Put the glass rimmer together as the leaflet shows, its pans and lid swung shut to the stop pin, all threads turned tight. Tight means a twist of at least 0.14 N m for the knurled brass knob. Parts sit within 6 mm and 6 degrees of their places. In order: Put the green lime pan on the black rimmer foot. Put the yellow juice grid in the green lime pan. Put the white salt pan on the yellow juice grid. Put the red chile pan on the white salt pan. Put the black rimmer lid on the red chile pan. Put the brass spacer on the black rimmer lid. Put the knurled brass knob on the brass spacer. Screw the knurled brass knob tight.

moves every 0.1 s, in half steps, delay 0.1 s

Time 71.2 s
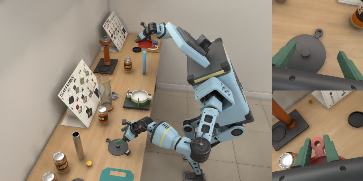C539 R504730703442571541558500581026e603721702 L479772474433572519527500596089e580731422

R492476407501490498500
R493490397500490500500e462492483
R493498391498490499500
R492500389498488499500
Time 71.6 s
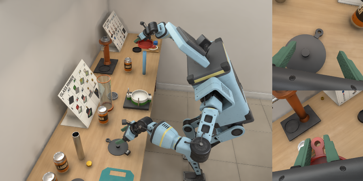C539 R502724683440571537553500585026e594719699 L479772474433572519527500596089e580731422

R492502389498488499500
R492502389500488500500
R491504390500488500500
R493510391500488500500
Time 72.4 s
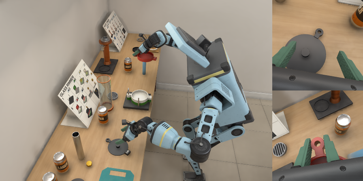C539 R500728636435571526537500593026e572717683 L479772474434572519527500596089e580731422

R493540397500488500500e456490447
R493536397500488500500e455496441
R494540395498488499500e455510436
R493538394498490499500e456514428
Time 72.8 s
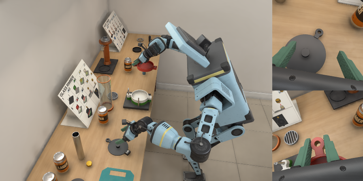C539 R498736613433571521530499595026e562716671 L479772474433572519527500596089e580731422

R493538394500490500500e462500434
R493538397500488500500e466488429
R495536401500488500500e470498430
R495532410500490500500e474508431
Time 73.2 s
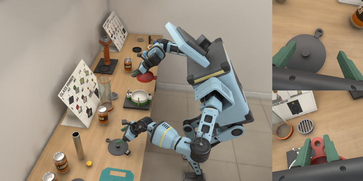C539 R497744591432571516522499597026e553717656 L479772474434572519527500596089e580732422

R495528422498492499500e481512439
R495518444498494499500
R499512465500494500500
R500508484
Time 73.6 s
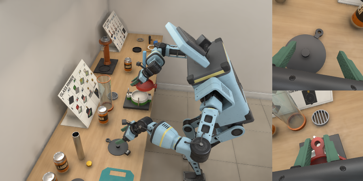C539 R496750574431571512517500599026e549719643 L479772474433572519527500596089e581731422

hold
hold
hold
R493500502
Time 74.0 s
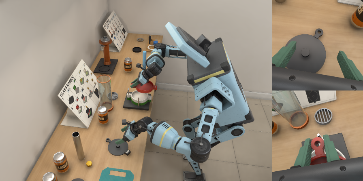C539 R496751572431571511515500599026e549719641 L479772474433572519527500596089e581731422

R480504504
R469510508500498500500
R465512507500496500500
R471514507
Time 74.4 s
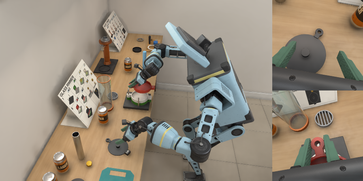C539 R491753573430571510514499599026e549720642 L479772474433572519527500596089e581731422

R483516504498498499500
R494518500
R499518502
R500518500
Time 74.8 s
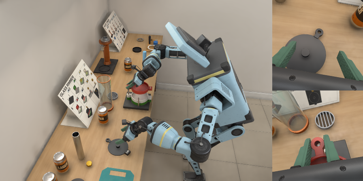C539 R488756574431572509513500599026e549722642 L479772474433572519527500596089e581731422

R500516500
R500512500
R500508500
hold
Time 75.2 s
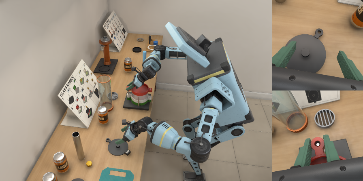C539 R488759574431571509513500599026e549724642 L479772474433572519527500596089e581731422

R502502501
hold
R500500500
R500500500
R500508500
R500516500
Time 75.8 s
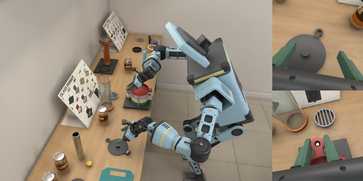C539 R488760574431571509513500599026e549724642 L479772474433572519527500596089e581731422

R500526500
R500534500
R500532500500502500500
R500524500500504500500
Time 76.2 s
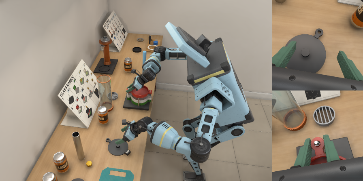C539 R488765574431571509513500599026e549727642 L479772474433572519527500596089e581731422

R500514500500506500500
R500506500500506500500
R500502500500504500500
R500500500500504500500
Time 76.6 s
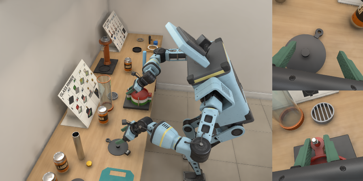C539 R488769574431571512517500599026e549729641 L479772474433572519527500596089e581731422

hold
hold
hold
R502502501500500500512
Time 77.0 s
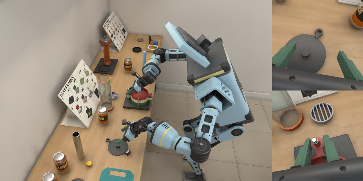C539 R488769574431571513518500598026e549729640 L479772474433572519527500596089e581731422

hold
hold
hold
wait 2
R500486500 L497502500
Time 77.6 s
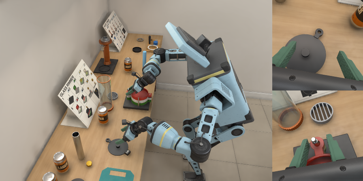C539 R488769574431571513518500598038e549729640 L479772474433572519527500596089e581731422

R500472500 L495504503500500500495
R502452501500498500500e498468506 L489508504
R505436507500496500500 L484510507500500500489
R513428522501492498500 L478514507
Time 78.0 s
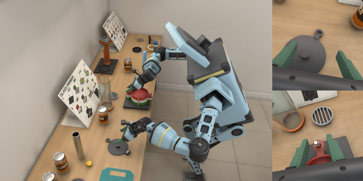C539 R488761574431571512517500598038e549726641 L477773474434572519527500596078e579733423

R522432539500486497500 L474518509500500500490
R532444561500480497500 L470520511
R540458576500474497500 L467520511500500500489
R545466586501470496500 L466520513
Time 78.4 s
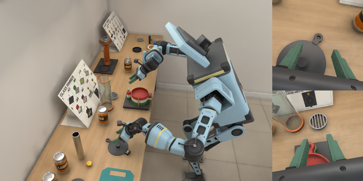C539 R494748584431572504505500600038e552719652 L471777477434572519528500596057e575738426

R547472587501468496500e569488614 L467520511500500500490
R548472588501468496500e580488610 L470520511
R550472590500468497500e592490605 L473520511
R551472588500468497500 L477520509
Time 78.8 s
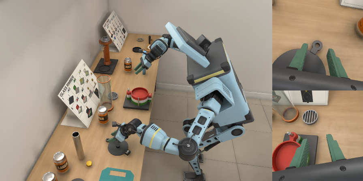C539 R504741603434574488482499598038e566716677 L464782479434572519528500596042e569743431

R551470588501468496500 L479518506499500502500
R548470588501468496500 L483516504
R548472588501468496500 L487514502
R545476580500472497500 L490510502
